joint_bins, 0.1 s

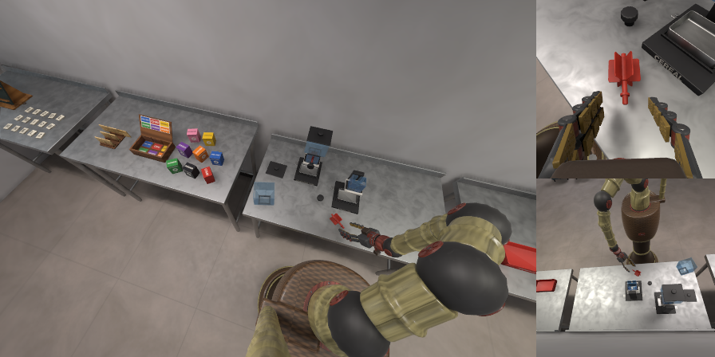R joints 39 45 58 77 -90 -37 0, 456 -131 818, 38 47 -79, 78 -63 0, 69. Torso joints 453. Base. Camera 41 207 1927, 47 15 -87, 29 -96 0

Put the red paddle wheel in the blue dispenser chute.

126 132 128 125 130 128 129 71 128 128 128 128
